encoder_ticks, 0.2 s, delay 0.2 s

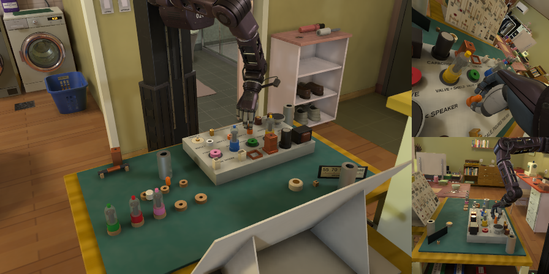R joints 88 6 -146 98 -109 73 -3, 413 -117 88, -1 0 -100, 30 -95 0, 17, tips 13 24 104, 20 54 105, 5 54 105, -8 34 55, -18 33 50. Torso joints 808. Base. Camera 999 -1020 640, -58 66 -49, 76 64 -4
3045,2111,391,3169,808,2875,2010,17,13,24,104,20,54,105,5,54,105,-8,34,55,-18,33,50,808,0,0,2048

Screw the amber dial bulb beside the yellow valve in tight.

3041,2112,394,3163,815,2878,2022,8,13,29,104,20,50,105,6,50,105,-8,34,55,-17,33,49,808,0,0,2048
